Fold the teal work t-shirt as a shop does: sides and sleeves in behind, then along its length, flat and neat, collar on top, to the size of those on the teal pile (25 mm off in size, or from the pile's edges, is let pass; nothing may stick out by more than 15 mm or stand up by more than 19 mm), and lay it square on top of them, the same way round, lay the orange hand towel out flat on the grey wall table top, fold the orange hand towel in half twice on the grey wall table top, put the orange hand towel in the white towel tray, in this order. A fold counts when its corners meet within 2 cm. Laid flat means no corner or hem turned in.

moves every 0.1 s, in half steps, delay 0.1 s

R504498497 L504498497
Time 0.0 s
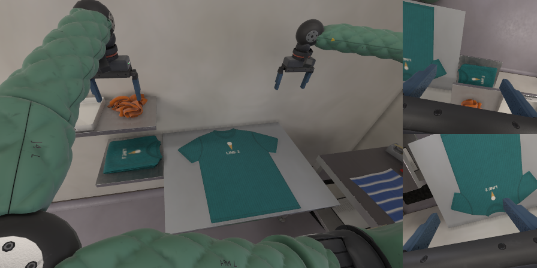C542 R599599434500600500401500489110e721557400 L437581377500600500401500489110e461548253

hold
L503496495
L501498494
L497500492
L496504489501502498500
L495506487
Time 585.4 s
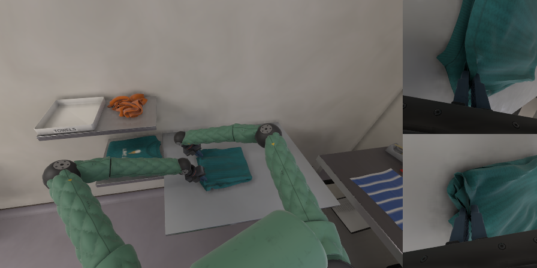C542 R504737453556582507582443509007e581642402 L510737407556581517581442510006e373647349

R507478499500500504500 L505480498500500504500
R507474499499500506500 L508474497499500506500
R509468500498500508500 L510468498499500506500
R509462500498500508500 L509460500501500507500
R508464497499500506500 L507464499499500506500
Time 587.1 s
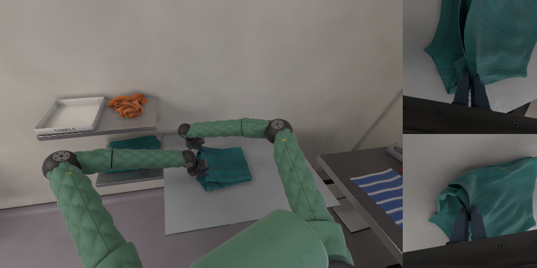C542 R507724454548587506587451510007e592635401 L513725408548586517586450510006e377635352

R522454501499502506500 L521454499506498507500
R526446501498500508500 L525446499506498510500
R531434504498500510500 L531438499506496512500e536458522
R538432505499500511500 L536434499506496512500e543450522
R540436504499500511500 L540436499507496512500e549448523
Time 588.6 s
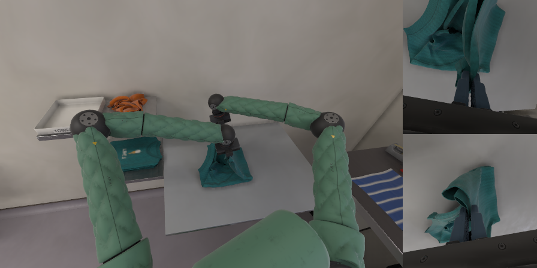C542 R539682458523597503597477511007e636617389 L544683410521594527596476511006e417597364

R551462504498500508500 L549462503500500509500e561486520
R542468504499500506500 L540468504499500506500e553490519
R530476501 L530476503500500504500
R518482500499500502500 L520482500
R508488497 L509488500
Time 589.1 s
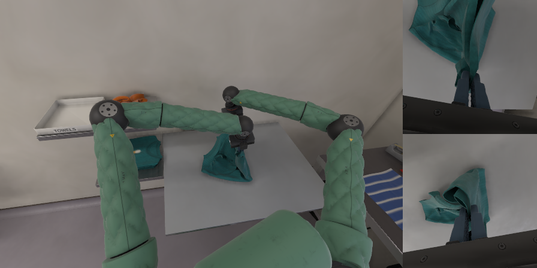C542 R551675459517599502598483512007e645616384 L555675412515595526598482511006e428592366

L501494498500500500500
hold
hold
hold
R499496497
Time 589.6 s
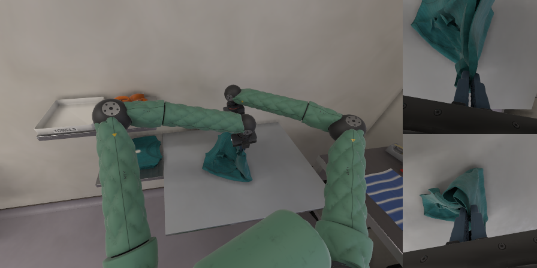C542 R552674459517599502598483512007e646616384 L556674412514595526598482511006e429592367

R496496498 L497496496
R495496497 L495496497
R493496497
L497496496
hold
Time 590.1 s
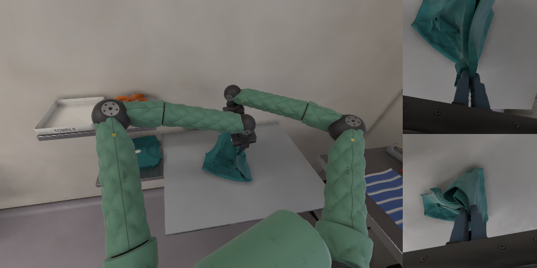C542 R551674459517599502598483512007e645616384 L556674412514595526598482511006e429592366

hold
hold
B500494500
B500485500
R504496497 B500474500
B500464500
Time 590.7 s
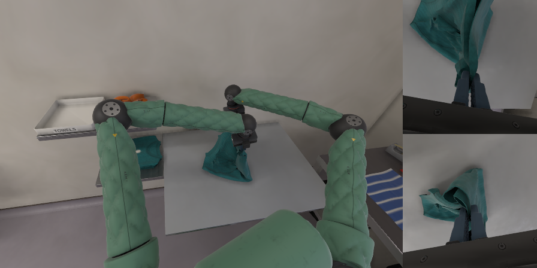C542 R554674459517598502598483512007e652616385 L559674412515595526598482511006e435592367

R510498498501500503500 B500457500
B500450500
R501496498 B500447500
B500445500
B500449499
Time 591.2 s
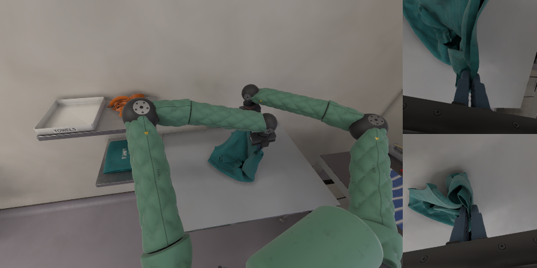C542 R580674462516599502598484512007e677617387 L584674415514595526598482511006e460592370

L495496497500500500500 B500452499
B500461500
B500469500
B500480499
hold
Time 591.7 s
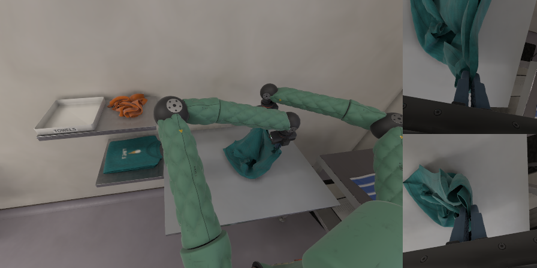C542 R601674464516599502598484512007e695616390 L605674417514596526598483511006e478592371

hold
hold
hold
hold
hold
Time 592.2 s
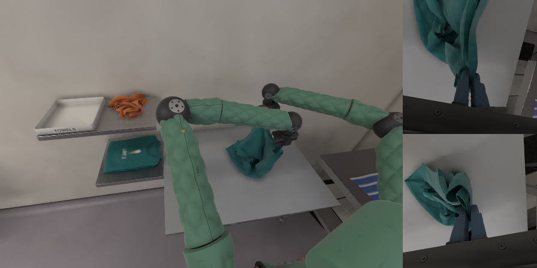C542 R601674464516599502598483511007e696616389 L606674417514595526598482511006e479592372

hold
hold
hold
R497496496
hold
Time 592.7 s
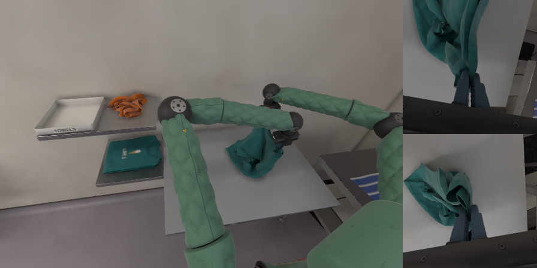C542 R601674464516599502598484511007e696616389 L606674417514595526598482511006e479592372

hold
hold
L499498497
hold
hold
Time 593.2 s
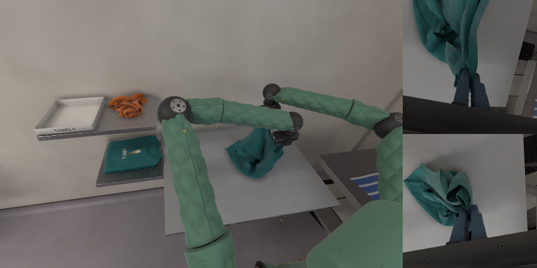C542 R602674464516599502598484511007e696617389 L606674417514596526598482511006e479592372

hold
hold
hold
R505502498 L505502498
R513508500 L513508500
R524518500 L524518500
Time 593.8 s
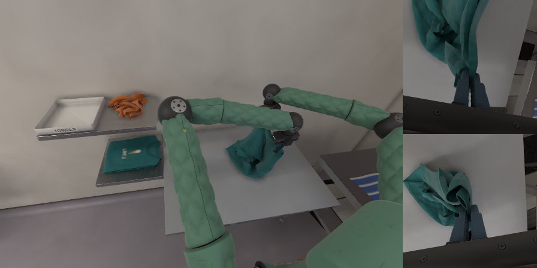C542 R603675464516599502598484511007e697617389 L608675417514596526598482511006e481592373

R530524501499500502500 L531524504
R540532504 L540532504499500502500e551524528
R546536506 L545536503e560524528
R548540505 L549540503501500503500
R549542503499500502500 L548540505
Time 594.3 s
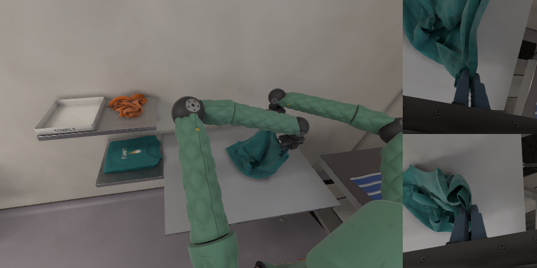C542 R614685466515599502598485511007e705623386 L619685419513596525598484511006e493596378

R547540503 L548540505
R548542505 L548542505500500500500
R545540503 L547540503e563534525
R547542503 L549540503
R549542503501500498500 L550542502
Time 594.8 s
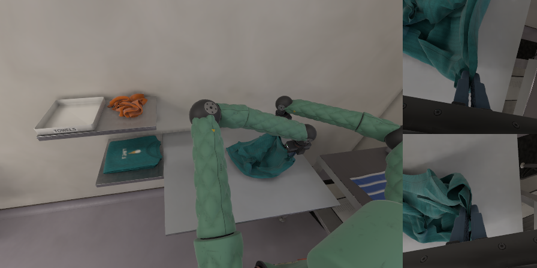C542 R627696467514599501598486512007e714629383 L632696421512596525598485511006e508602383

R549544503502500496500 L549544503502500496500
R548542505501500494500e510522498 L548542505503500495500e548546520
R547542504501500494500e507520499 L547542504502500492500e549546519
R547540504501500494500e511522496 L547540503501500494500
R547542503501500494500e510528498 L547544503501500494500
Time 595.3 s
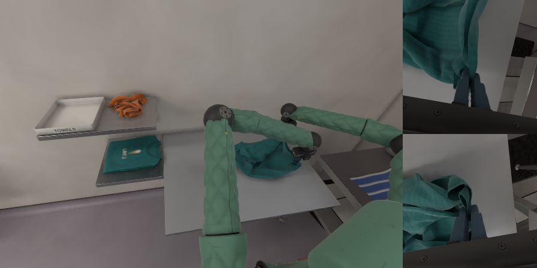C542 R640709469519598502598481512007e720634380 L646709422516595526597481511006e520610387

R547542503501500494500e506526501 L547544503503500495500
R547546503501500494500 L547544504502500492500
R547546504502500492500 L547546503502500492500
R545546503502500492500 L544546505502500490500
R541546502502500492500 L543546503502500490500
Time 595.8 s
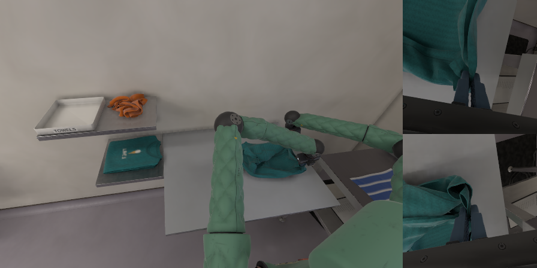C542 R653722471524597502596475511007e723639378 L659721424522594527596475511006e530621390

R541548502502500490500 L540546504502500490500e540556510
R537540502502500490500 L537542502502500490500
R530532501502500490500 L530534501502500490500
R520524500502500492500 L521524499502500492500
R512518499501500494500 L512516499501500494500
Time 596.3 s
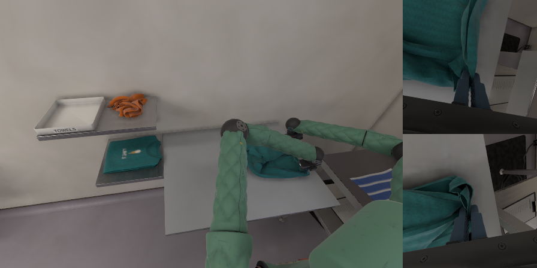C542 R662733471532595504594468511007e724643378 L668732425529592528594467511006e536631392

L505508498500500496500
R501500498501500498500
hold
R499496497
hold
hold
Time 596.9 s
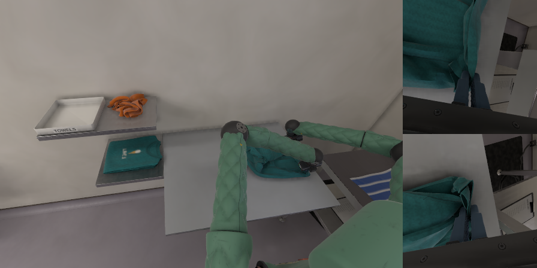C542 R663734472534594504593466511007e724643378 L669734425531591528593465511006e537632392

hold
R500496500
hold
R499496497
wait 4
R499496497500500500497 L499496497500500500497
hold
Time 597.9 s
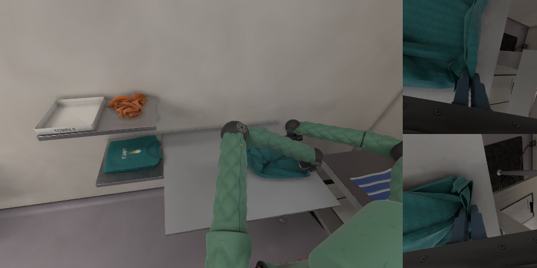C542 R663734472534594504593466511007e724643378 L669734425531591528593465511006e537632392

L499498497
R499496497500500500507
R499496497500500500510 L498498499501500498505
R501498498500500500504
R501498498501500498505 L499498497500500500513
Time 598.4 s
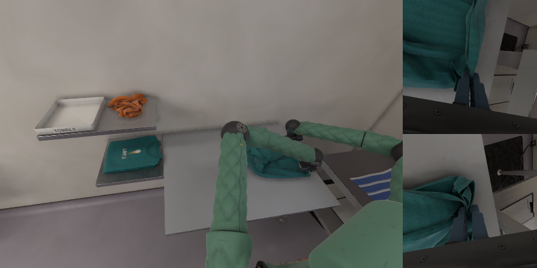C542 R664734472533594504594466511015e725643378 L669734425531591528593465511005e536633392

R501498498501500498509 L502498496
R501498498500500500515 L504498497500500500506
L501500498
R501498498500500500504 L501500498500500500503
R501498498
